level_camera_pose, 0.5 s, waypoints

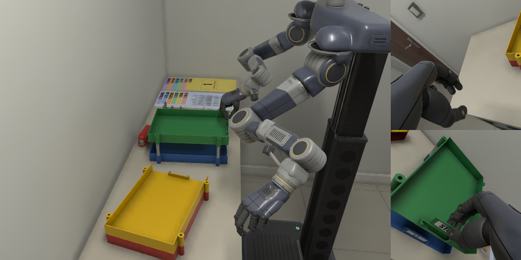R 147 691 1269, -3 99 16, -99 -5 10, 0, tips 15 39 124, 24 53 125, 7 53 125, -10 43 56, -22 42 51. L 140 647 591, -15 99 -9, 86 17 48, 28, tips 15 -25 124, 24 -68 125, 6 -69 125, -10 -40 66, -22 -39 60. Base. Camera 868, 0 52 86, 100 0 0
R537673567497599516401495510000t500500500i500500500m500500500r500500500l500500500 L535662398485599491586517548028t500500500i500500500m500500500r500500500l500500500 B500500500

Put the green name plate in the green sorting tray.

R537675567497599516401495509000t501511496i499495498m499494497r500499500l501500500
